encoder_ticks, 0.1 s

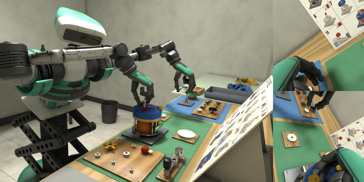R joints 133 41 -93 111 90 -62 30, 550 -13 114, -1 0 -100, 73 69 -1, 6, tips 6 37 122, 23 61 125, 6 56 122, -10 40 59, -21 40 54. L joints 139 58 -101 103 77 -75 53, 638 234 130, 0 0 -100, -100 -9 0, 29, tips 15 -24 124, 24 -69 125, 6 -69 125, -10 -40 66, -22 -40 59. Torso joints 68. Base. Camera 923 -682 356, -49 83 -25, 85 52 5
3565,2517,987,3309,3076,1348,2395,6,6,37,122,23,61,125,6,56,122,-10,40,59,-21,40,54,3635,2704,901,3225,2930,1199,2645,29,15,-24,124,24,-69,125,6,-69,125,-10,-40,66,-22,-40,59,68,0,0,2048

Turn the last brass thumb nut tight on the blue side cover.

3639,2447,936,3345,2959,1234,2803,0,16,51,117,22,53,122,6,54,121,-10,41,57,-21,40,52,3636,2709,902,3228,2930,1199,2644,29,15,-24,125,24,-69,125,6,-69,126,-10,-40,66,-21,-39,58,68,0,0,2048
